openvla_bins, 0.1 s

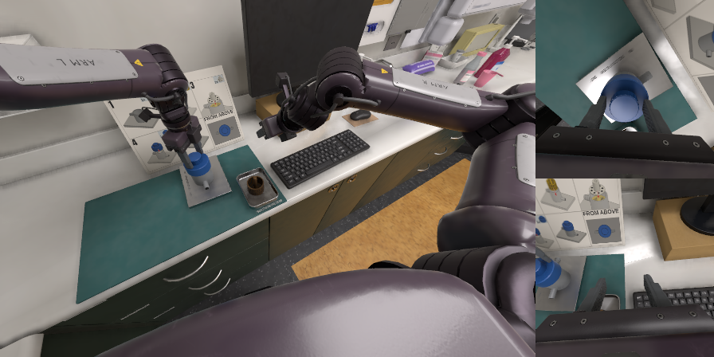R 6 -148 550, -36 -5 93, 86 -41 31, 60. L -238 -69 577, 0 61 79, 25 -77 59, 58. Base. Camera 548, 0 -61 -79

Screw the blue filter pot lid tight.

128 128 128 128 128 128 138 128 128 128 128 105 99 134 128 128 128
